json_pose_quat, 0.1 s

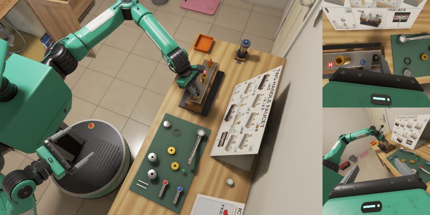R 389 -53 1180, 27 90 -35, 91 -36 -23, 110. L 656 413 941, 50 -12 -86, -24 -97 0, 22. Base. Camera 798 -145 1937, -24 38 -90, 91 40 -7
{"right": {"position": [0.389, -0.053, 1.180], "rotation": [0.393, -0.714, -0.407, -0.412], "gripper": 0.110}, "left": {"position": [0.656, 0.413, 0.941], "rotation": [0.031, 0.957, -0.115, 0.265], "gripper": 0.022}, "base": [0.000, 0.000, 0.000]}

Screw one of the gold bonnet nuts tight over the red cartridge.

{"left": {"position": [0.657, 0.411, 0.960], "rotation": [0.031, 0.959, -0.111, 0.261], "gripper": 0.056}}
